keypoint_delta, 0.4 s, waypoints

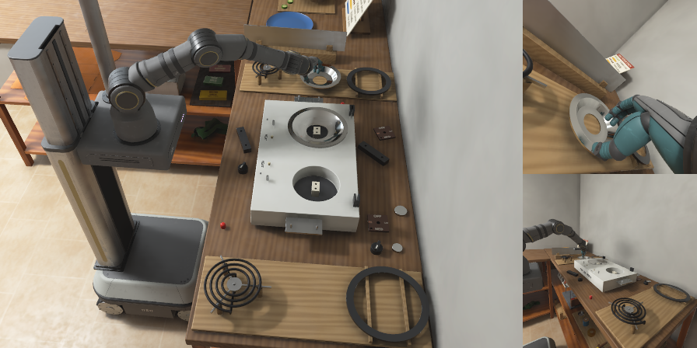R 180 1066 1442, 18 96 23, 58 -30 76, 40, tips 12 13 104, 18 65 105, 4 66 105. Base. Camera 1140, 0 74 67, 100 0 0

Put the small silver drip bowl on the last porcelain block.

R499543502497501497503499503t501499500m500500500 B500500500
